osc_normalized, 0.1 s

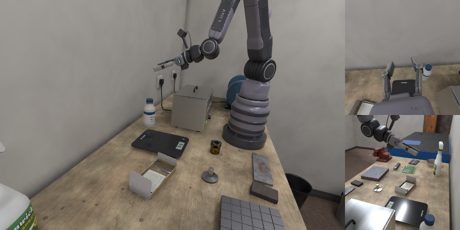R 381 205 334, 92 2 -38, 8 -98 16, 43. Camera 118 865 422, 26 -89 -37, -95 -31 7

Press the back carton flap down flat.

[-0.022, 0.044, -0.042, -0.057, 0.076, 0.051, 0.93]
